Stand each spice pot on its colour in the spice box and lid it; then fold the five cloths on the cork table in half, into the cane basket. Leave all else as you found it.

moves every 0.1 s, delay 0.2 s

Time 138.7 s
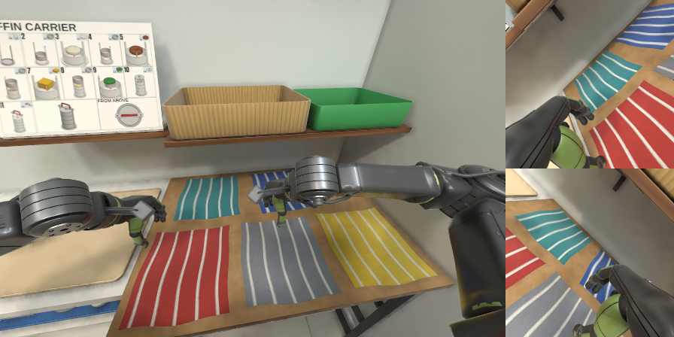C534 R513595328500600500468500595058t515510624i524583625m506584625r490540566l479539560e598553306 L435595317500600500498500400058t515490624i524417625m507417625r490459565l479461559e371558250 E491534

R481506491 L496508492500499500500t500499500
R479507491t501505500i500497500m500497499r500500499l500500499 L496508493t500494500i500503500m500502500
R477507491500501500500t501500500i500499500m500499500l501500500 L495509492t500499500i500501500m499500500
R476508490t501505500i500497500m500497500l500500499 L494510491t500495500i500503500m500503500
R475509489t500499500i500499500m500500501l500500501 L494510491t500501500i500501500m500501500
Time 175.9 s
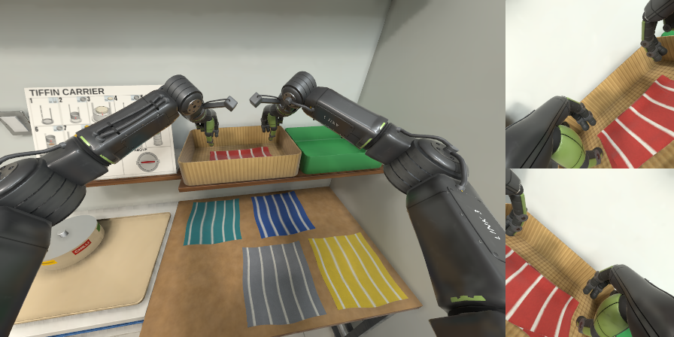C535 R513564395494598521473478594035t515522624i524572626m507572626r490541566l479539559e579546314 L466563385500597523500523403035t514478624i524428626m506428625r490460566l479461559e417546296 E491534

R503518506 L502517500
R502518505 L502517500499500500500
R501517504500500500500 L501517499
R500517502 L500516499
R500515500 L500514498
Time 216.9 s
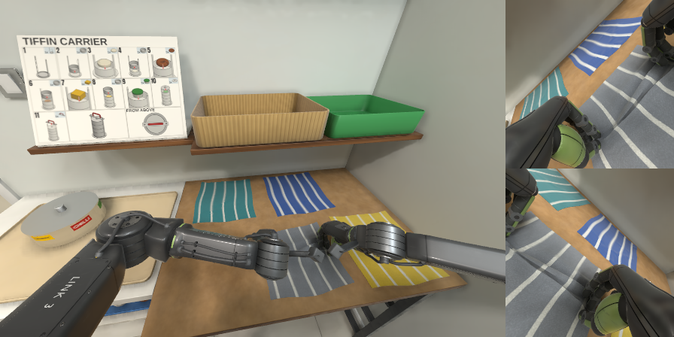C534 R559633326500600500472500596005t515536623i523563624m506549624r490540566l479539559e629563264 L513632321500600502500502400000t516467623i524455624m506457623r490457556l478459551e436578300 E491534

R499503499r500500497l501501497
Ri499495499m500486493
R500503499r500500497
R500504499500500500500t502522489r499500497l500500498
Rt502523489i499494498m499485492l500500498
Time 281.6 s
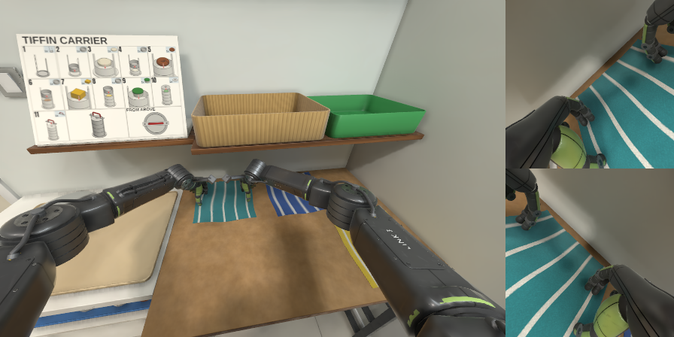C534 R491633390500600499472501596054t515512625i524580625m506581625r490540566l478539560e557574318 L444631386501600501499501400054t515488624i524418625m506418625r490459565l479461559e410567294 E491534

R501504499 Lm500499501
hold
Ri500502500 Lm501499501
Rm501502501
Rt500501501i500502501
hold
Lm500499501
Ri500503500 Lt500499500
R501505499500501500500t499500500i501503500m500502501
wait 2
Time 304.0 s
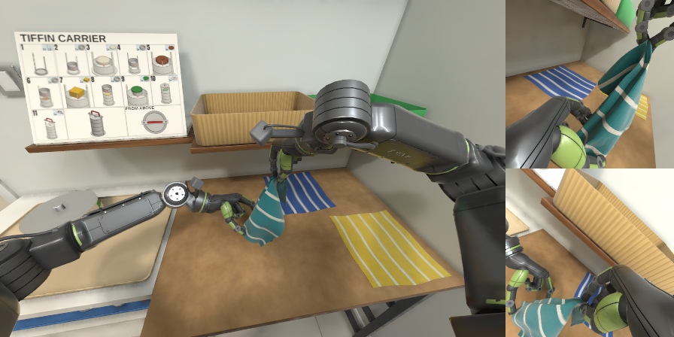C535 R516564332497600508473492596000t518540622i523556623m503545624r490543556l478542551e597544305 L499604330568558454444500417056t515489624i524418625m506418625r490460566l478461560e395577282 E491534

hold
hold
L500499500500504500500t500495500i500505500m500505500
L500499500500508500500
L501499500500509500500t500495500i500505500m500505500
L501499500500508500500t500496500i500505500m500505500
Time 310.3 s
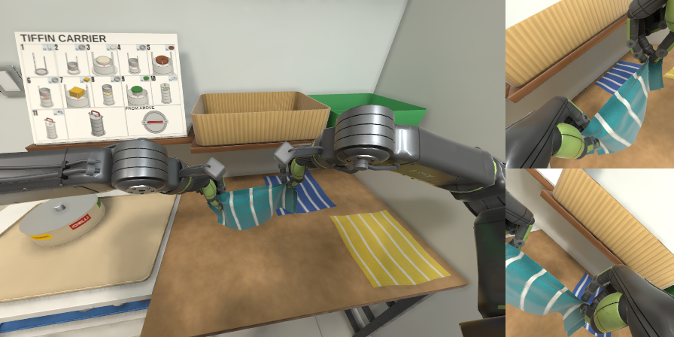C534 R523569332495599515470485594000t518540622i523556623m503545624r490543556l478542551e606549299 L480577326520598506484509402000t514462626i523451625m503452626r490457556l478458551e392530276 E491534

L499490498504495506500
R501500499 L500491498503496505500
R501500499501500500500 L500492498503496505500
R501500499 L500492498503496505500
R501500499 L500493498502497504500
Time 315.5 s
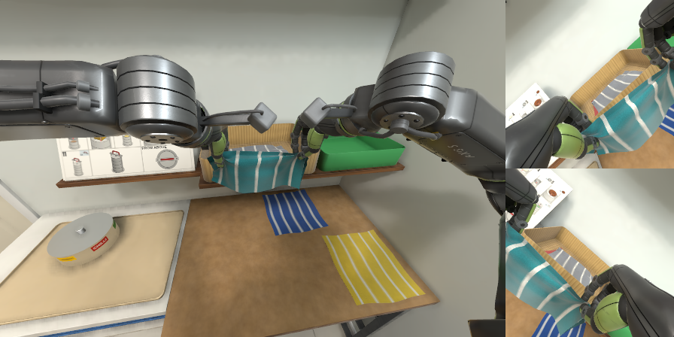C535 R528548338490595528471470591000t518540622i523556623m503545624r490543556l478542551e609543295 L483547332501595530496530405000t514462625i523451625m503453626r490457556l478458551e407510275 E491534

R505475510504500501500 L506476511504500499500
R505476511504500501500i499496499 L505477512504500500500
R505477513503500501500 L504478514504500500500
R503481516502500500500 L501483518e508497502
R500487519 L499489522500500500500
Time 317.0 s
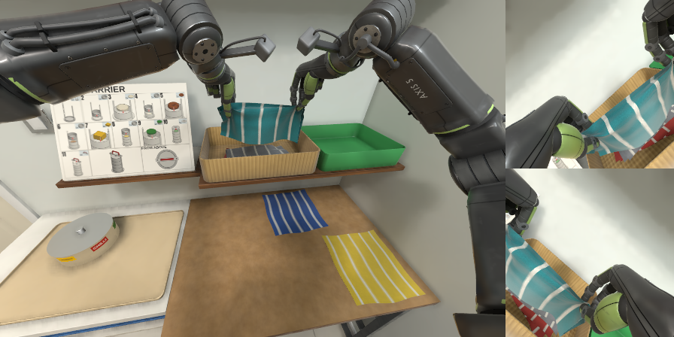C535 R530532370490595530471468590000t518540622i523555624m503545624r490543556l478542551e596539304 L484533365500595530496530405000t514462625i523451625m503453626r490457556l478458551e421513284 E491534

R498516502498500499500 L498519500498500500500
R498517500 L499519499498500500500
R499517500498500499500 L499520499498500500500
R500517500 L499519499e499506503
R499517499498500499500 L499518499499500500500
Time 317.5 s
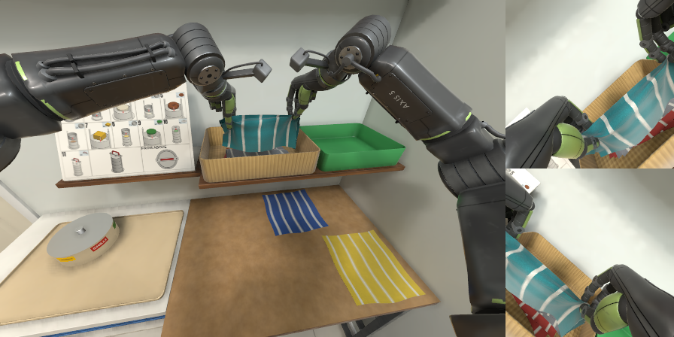C535 R529541373491596526470472591000t518540622i523555624m503545624r490543556l478542551e596542305 L484543367501596526496526404000t514462625i523451625m503453626r490457556l478458551e420518287 E491534

R498515499 L498515499498500500500
R498509499499500500500 L498509498
L499502498
hold
hold
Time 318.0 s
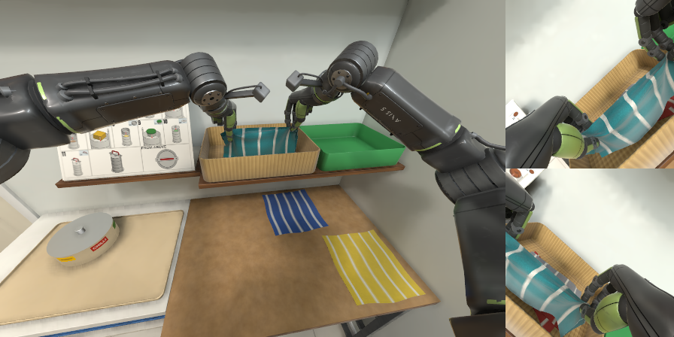C535 R529548373492597523470475592000t518540622i523555624m503545624r490543556l478542551e597545304 L484551367501597524496524403000t514462625i523451625m503453626r490457556l478458551e419520287 E491534

hold
hold
L498499499
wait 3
L499498498
hold
R499501501 L499501500
R499504504 L498504503
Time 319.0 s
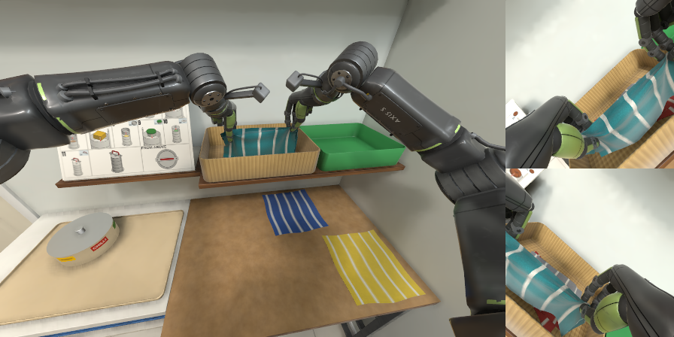C535 R529548373492597523470475592000t518540622i523555624m503545624r490543556l478542551e597545305 L484551367501597524496524403000t514462625i523451625m503453626r490457556l478458551e419520288 E491534

R498505506499500499500 L498505505
R498506506 L498505505499500500500
R498506506 L498506505
R498506506 L498506505
R498506506 L498506505
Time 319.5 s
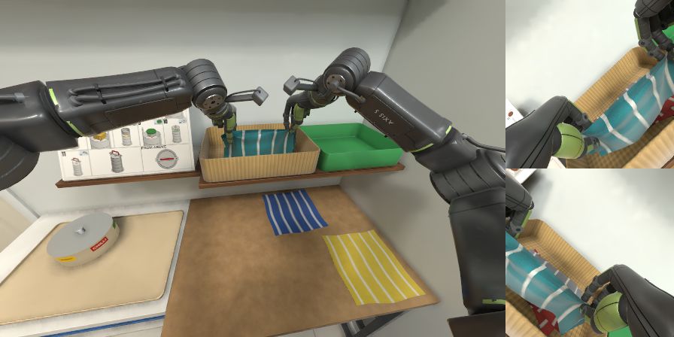C535 R529552377493597522470477592000t518540622i523555624m503545624r490543556l478542551e596546306 L484554370501597523496523403000t514462625i523451625m503453626r490457556l478458551e420522289 E491534

R498506507500500500500 L498506505500500500500
R498506508499500500500 L498506506
R498508508 L497507507499500500500
R497509508 L497508507
R498508509 L498508507
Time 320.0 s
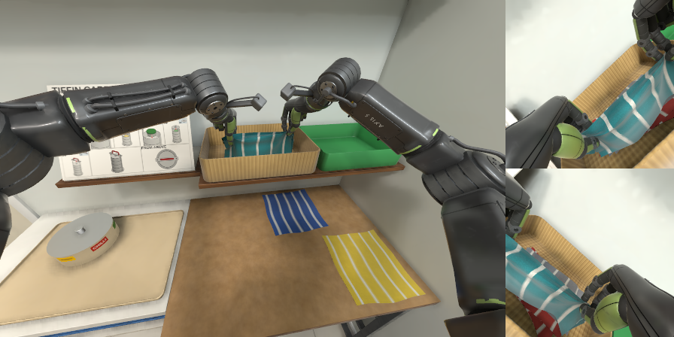C535 R528556382493597521470478593000t518540622i523555624m503545624r490543556l478542551e594548307 L483558374500598522496522403000t514462625i523451625m503453626r490457556l478458551e421525291 E491534

R498508509 L498507508
R498508510 L498507508
R497509510500500499500 L497508508
R497509510 L497508508
R497508510 L497508508499500500500e507505504
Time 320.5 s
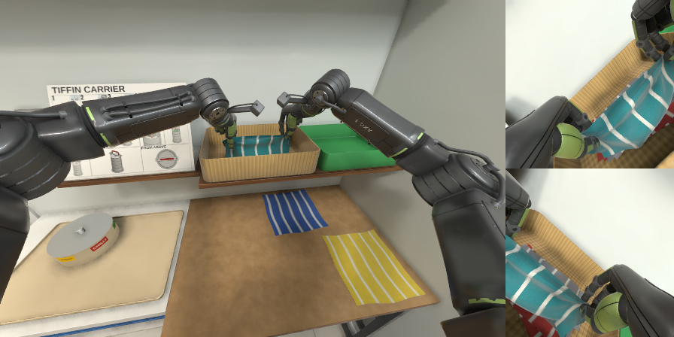C535 R527561388493598521470478593000t518540622i523555624m503545624r490543556l478542551e591550309 L482563380500598522496522402000t514462625i523451625m503453626r490457556l478458551e423528293 E491534

R498508510500500500500 L497508509e508505504
R498508509 L498507508
R498508509 L498507508
R498507509 L498506508
R498506509 L497506508
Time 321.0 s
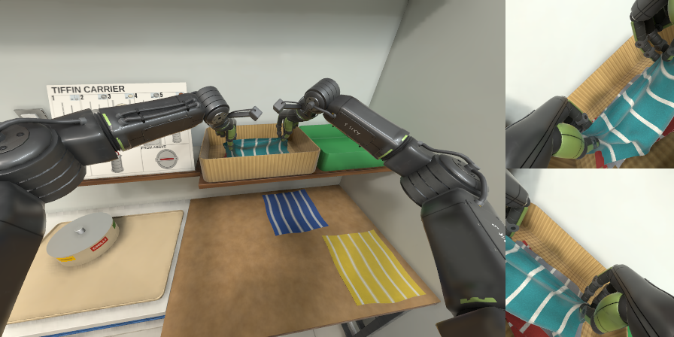C535 R526567394493598520470479593000t518540622i523555624m503545624r490543556l478542551e588552311 L481568385500598521496521402000t514462625i523451625m503453626r490457556l478458551e426531295 E491534

R498506509 L497504508
R498506509 L498504507
R498505508 L498504507
R498504507 L498504507
R498504507 L498503506
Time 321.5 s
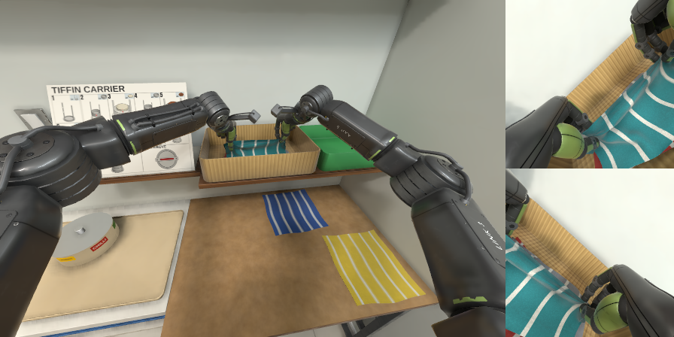C535 R526571400493598520470479593000t518540622i523555624m503545624r490543556l478542551e584553312 L481572390500598520496520402000t514462625i523451625m503453626r490457556l478458551e429535297 E491534

R497504507 L498503506
R498503507 L497503506
R498503506 L498502505
R498501503 L498500503
hold
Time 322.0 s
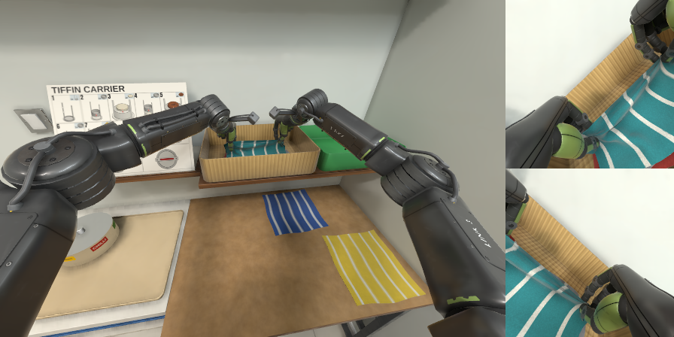C535 R525573404493598520470479593000t518540622i523555624m503545624r490543556l478542551e581554314 L480574395500598521496521402000t514462625i523451625m503453626r490457556l478458551e433537298 E491534

L499499498
hold
hold
R499499499
Rt498509497i500497499m502494496 Lt502481493i498509497m503507496r500500501
R499499499t498501499i500502500m503503499r500498502l500499501 L499499499t501492496i500500499m503499498r500502503l500501501
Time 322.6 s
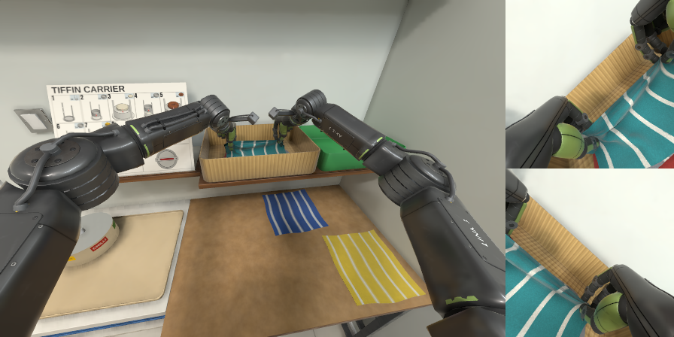C535 R525574405493598521470478593000t518540622i523555624m503545624r490543556l478542551e580554314 L480574395500598521496521402000t514462625i523451625m503453626r490457556l478458551e433538299 E491534

R499499499t497491501i501509501m502515501r500498506l501498505 L499499500t501506499i501488501m502486500r500503508l501502506
R499499499t496486502i501512502m502520501l501498508 L499499500t499513499i500484501m500481500r500502505
R499499500t496484503m502520501r500499505 L499499500t499516500i500486499m500481500
Rt499492502m501511501l500499504 L499499500t499510500i499490499m500490500r500500502
R499498500t500497500m501504500r500500502 L499499500t500503500m500497500l500500502
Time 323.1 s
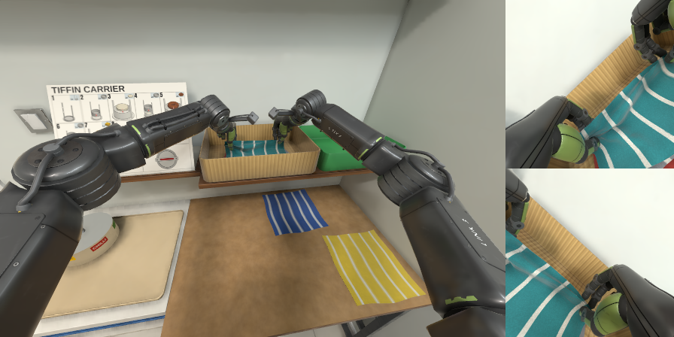C535 R525574405493598520470478593018t516530623i524565625m505561625r490541561l479540557e580554314 L480574396500598521496521402016t515469624i524438626m506437626r490459562l479460556e434538299 E491534

R499498500r500500502 L499499500
Rr500500502 L499499500r500500502l500500502
R498499499r500500502 L498499500
Lr500500502
Ll500501501
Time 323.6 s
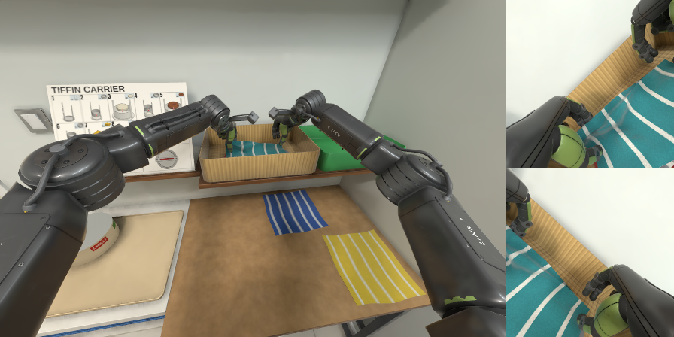C535 R525574406493598520470478593028t515525624i524568626m507568625r490540565l478539559e579554314 L480574397500598521496521402028t515475624i524431625m506431625r490459565l479460559e435539299 E491534

hold
hold
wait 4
R499493499i500501500m500501500 L499494501t500501500
R499487501t500499501i500502500 L498488504i500499500m500499500
R498485501 L498486505
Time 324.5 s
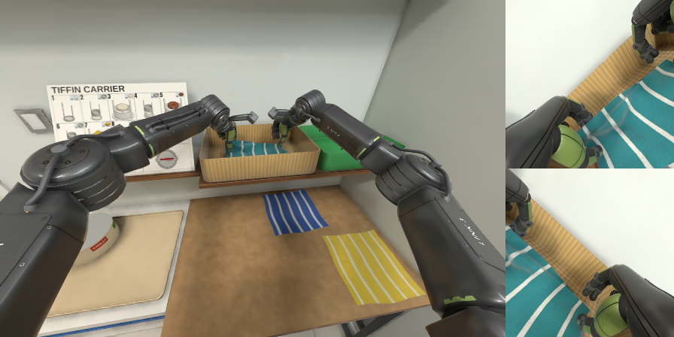C535 R525573407493598520470479593028t515525624i524568626m507568625r490540566l478539559e578553314 L480573398500598521496521402028t515475624i524431625m506431625r490459566l478461560e436539299 E491534

R498485501t500499500i500502500m500502500 L498486505t500502500i500499500
R499483500 L499485504
R499483497 L498484501t500501500
R500483492500501500500 L499484495
R502484488501501500500 L499483489501499500500
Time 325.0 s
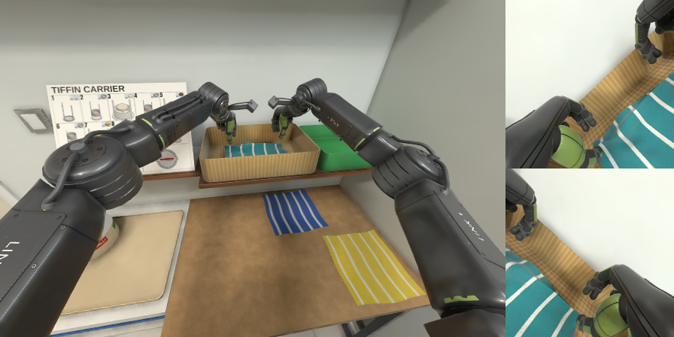C535 R524565407493598520470478593032t515524624i524571626m507571625r490540566l478539559e575549315 L479566401500598521496521402031t515477624i524430625m506430625r490459566l478461560e443537299 E491534

R502483485501501500500 L499483485502498500500e487487496
R502484483501501500500 L499484483e486486494
R501485484 L500485483501499500500
R501487486501501500500 L500486484
R501487487501501501500 L500487486501499499500
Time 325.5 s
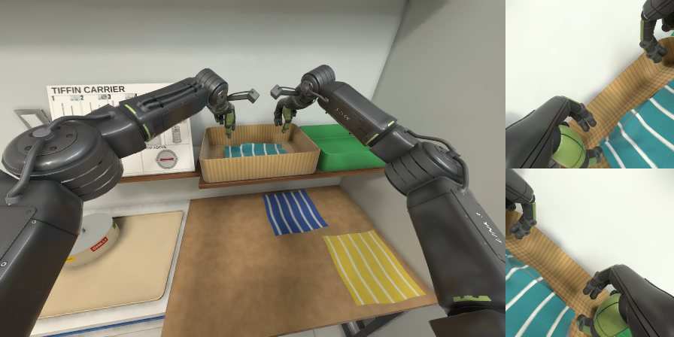C535 R526557400494597522472477593032t515524624i524571626m507571625r490540566l478539559e581546313 L480557394500597523498523403031t515477624i524430625m506430625r490459566l478461560e436530297 E491534

R501488488 L500488487
R501489489500501500500 L499489488
R500490489 L499490489501499500500
R500494493 L499493493
hold
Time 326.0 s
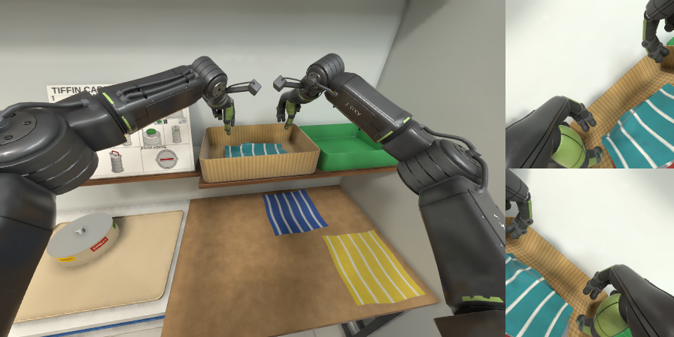C535 R527551395493597523473476593032t515524624i524571626m507571625r490540566l478539559e584544311 L480551389500597525500525403031t515477624i524430625m506430625r490459566l478461560e431526294 E491534

R500499499
L499500498
R499499498501500500500
hold
hold
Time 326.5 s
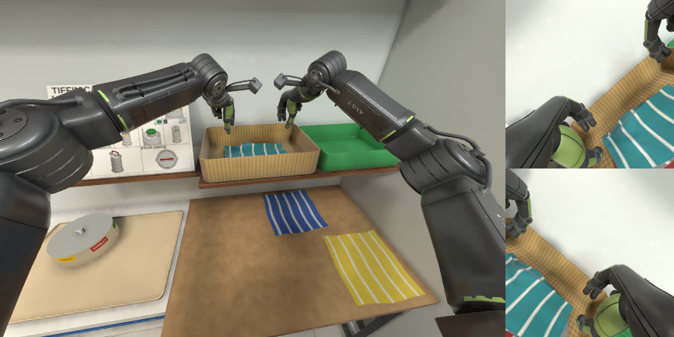C535 R527551395493597524473476593032t515524624i524571626m507571625r490540566l478539559e585544311 L480551388500597524500524403031t515477624i524430625m506430625r490459566l478461560e431526294 E491534

R500499489 L499499488
R500499480 L499499478
R501499475 L497499472
R501498474i500499500m499499500 L497499471e482492491
R501499473500500500500 L498499470500500500500
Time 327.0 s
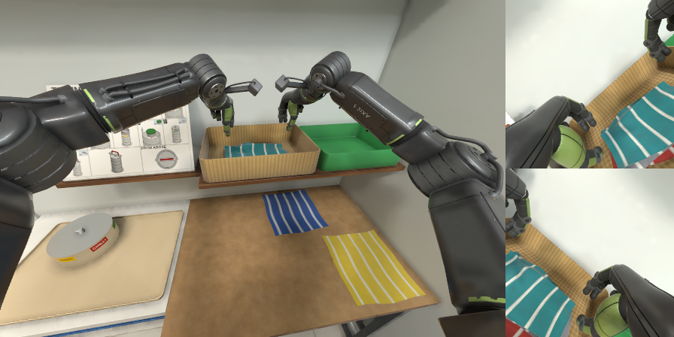C535 R528551388493597524473475593032t515524624i524571626m507571625r490540566l478539559e590545309 L480551381500597525500525403031t515477624i524430625m506430625r490459566l478461560e425524291 E491534

R501500473 L498499469
R502500471500500500500 L498500467501500500500
R501499468 L498500465
R501500466501500500500 L498500462e484492487
R502500465 L497499461t500499500m500501500e485491486
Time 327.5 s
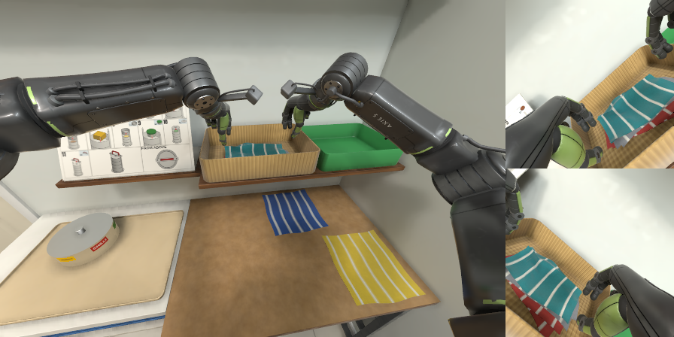C535 R529552373493597525474474593031t515524624i524570626m506570625r490540566l478539559e598546304 L479552364500596526500526404031t515477624i524430625m506430625r490459566l478461560e414520285 E491534

R502500465 L498499460500500500500e486493487
R502499465 L498500461e486494487
R501500465500499501500 L495502463500500500500
R501501467 L492505466m500499500
R501505470500500500500 L488508471
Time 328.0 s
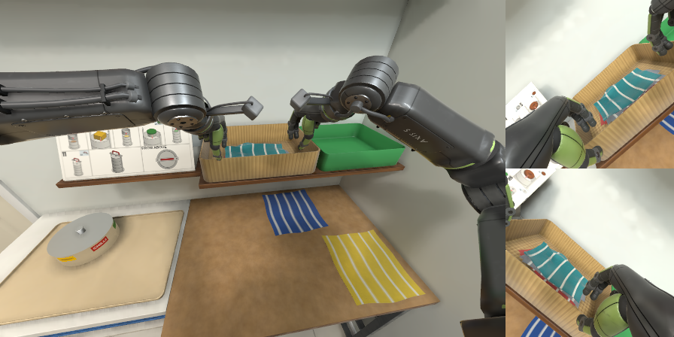C535 R531552353492596527473472592031t515524624i524570626m506570625r490540566l478539559e607547298 L478553342500596527500527404030t515476624i524430625m506431625r490459566l478461560e406515278 E491534

R501509474 L483512477
R499515479499500499500 L480516481498501500500
R499518484498500499500 L479517484
R499520486 L480516486e482508488
R499520487498500500500 L482515486499500500500
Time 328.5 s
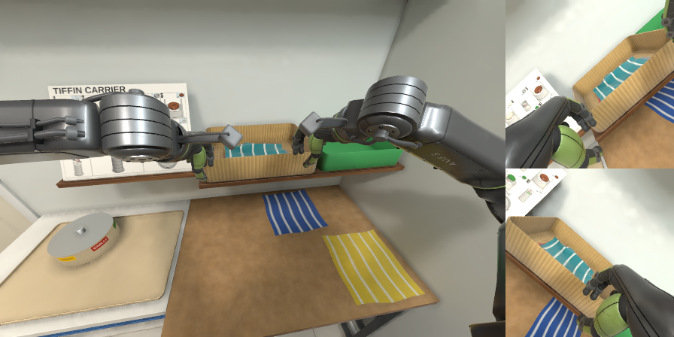C535 R532559342493596526474473593031t515524624i524570626m506570625r490540566l478539559e611549294 L469560332500597526499526403031t515476624i524430625m506430625r490459566l478461560e395519272 E491534

R499519488 L483513486
R500517489499500499500 L484512487498500500500
R500510493 L490507492
hold
hold
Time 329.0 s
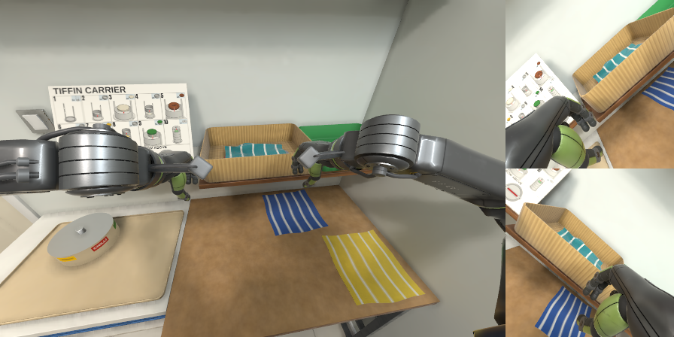C534 R532569337494597524474475593031t515524624i524570626m506570625r490540566l478539559e614552291 L461567326500597524499524403031t515476624i524430625m506430625r490459566l478461560e387524266 E491534

hold
hold
hold
R499500498 L499501498
R499505498e500505499 L499506498e501506500
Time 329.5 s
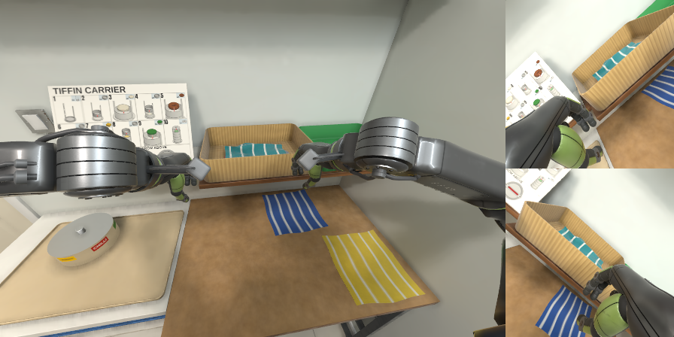C535 R532569337494597524473475593031t515524624i524570626m506570625r490540566l478539559e614552291 L461567326500597524499524403031t515476624i524430625m506430625r490459566l478461560e387524266 E491534

R499512499e500513499 L500512499e501513500
R500518499e500520500 L500518499e501519501
R500522499e501522499 L500522499e500521502
R500522499e501520499 L500522499e500520502
R500519499e501519499 L500519499e501519501
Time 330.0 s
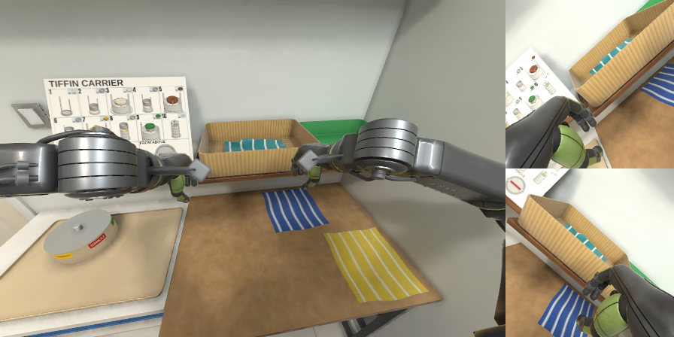C534 R532570337493597524473475593031t515524624i524570626m506570625r490540566l478539559e614553291 L461569326500597524499524403031t515476624i524430625m506430625r490459566l478461560e387524266 E491534

R500518499e500519500 L499518499e501519500
R499517499e500519500 L499517499e500519500
R499517499e500519500 L500516499e500519500
R500517499e500520500 L500517499e501520500
R500519499e500522500 L500519499e501521500
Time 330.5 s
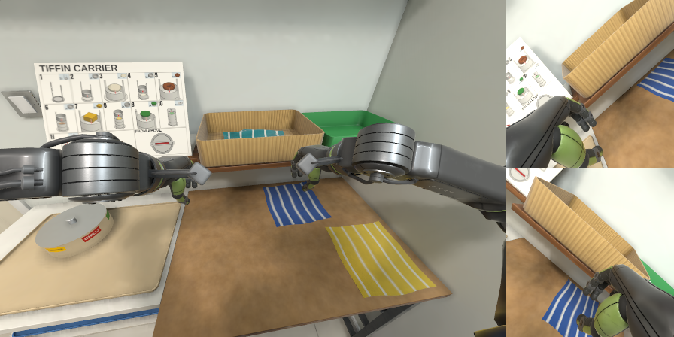C534 R532571337493597524473475593031t515524624i524570626m506570625r490540566l478539559e614553291 L461569326500597524499524403031t515476624i524430625m506430625r490459566l478461560e387524266 E491534

R500520499e500522500 L499521499e500522501
R499518499e500520500 L499519498e500519501
R499515499e500517500 L500515499e501516500
R500515499e500517500 L500515499e501517500
R500513499e500517500 L500513499e501517499
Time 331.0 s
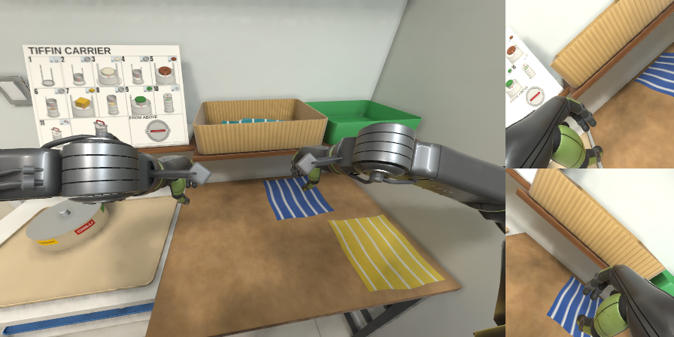C534 R532570337493597524473475593031t515524624i524570626m506570625r490540566l478539559e614553291 L461569326500597524499524403031t515476624i524430625m506430625r490459566l478461560e387524266 E491534

R500507499e499512500 L499507499e501512498
hold
hold
hold
hold
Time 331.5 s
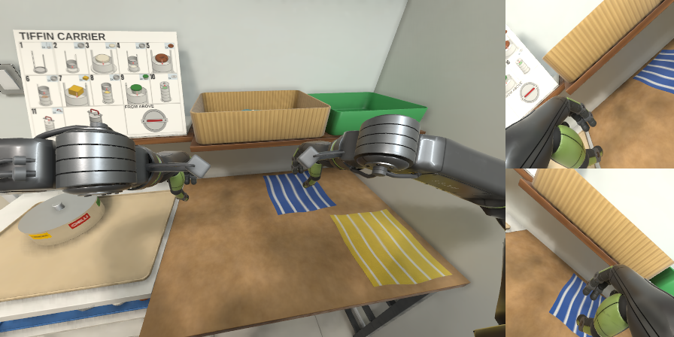C534 R532568337494597524473475593031t515524624i524570626m506570625r490540566l478539559e614552292 L461567326500597524499524403031t515476624i524430625m506430625r490459566l478461560e387523266 E491534

L500500498
R499505499 L499502498
R499513501 L498506498
R500520503 L496510499
R500522503 L496511499
R500523503 L496511499499499500500
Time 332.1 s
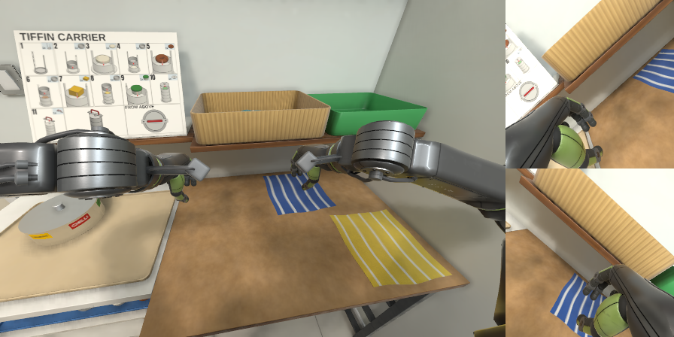C534 R531572338494597524473475593031t515524624i524570626m506570625r490540566l478539559e614554291 L461569326500597524499524403031t515476624i524430625m506430625r490459566l478461560e387525266 E491534

R500525503 L495511498
R500527504 L495513498
R500527504 L495513499
R500529504500500500500 L495514499499500500500
R500531505 L494515499
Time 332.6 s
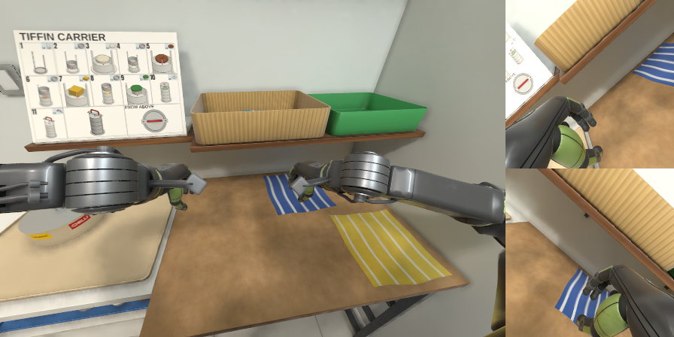C534 R531587340493597524473476593031t515524624i524570626m506570625r490540566l478539559e616561290 L458576326500597523500523403031t515476624i524430625m506430625r490459566l478461560e385529266 E491534

R500531507 L494516498499500500500
R499530509499500500500 L494516498e496505498
R498527514498500500500 L494516499499500500500e497506499
R498524521497500499500 L494516499
R497520526496500499500 L494516499499500500500
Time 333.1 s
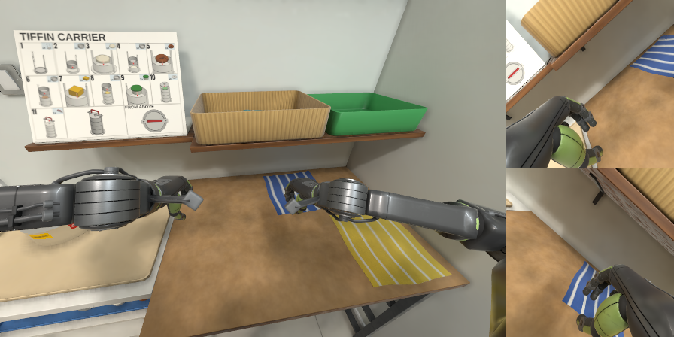C534 R531604345493597522473477594031t515524624i524570626m506570625r490540566l478539559e615567290 L455585326500598521500521402031t515476624i524430625m506430625r490459566l478461560e382534266 E491534

R497518526496500499500 L494515499
R497517525496500499500 L495515498
R498516524496500499500 L495515498499500500500
R498515523497500499500 L495513499
R498515522497500499500 L495512499
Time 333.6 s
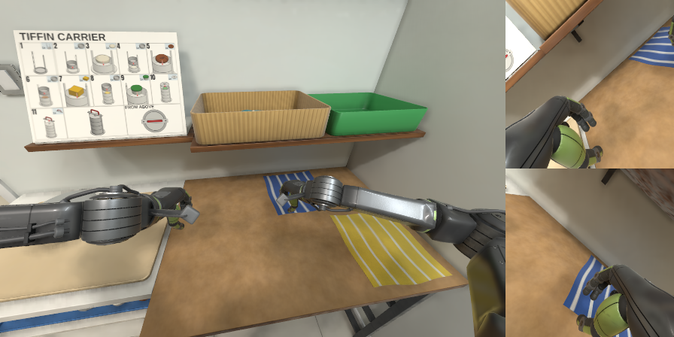C534 R530615359495599514473485595031t515524624i524570626m506570625r490540566l478539559e608571296 L452594326500598520500520402031t515476624i524430625m506430625r490459566l478461560e380539265 E491534

R498515519496500499500 L496512498499500500500
R498516516496500498500 L496512498
R498517512495500498500e487501510 L496510499
R499518509494500498500 L496510499
R499513506495500499500 L497507499500500500500
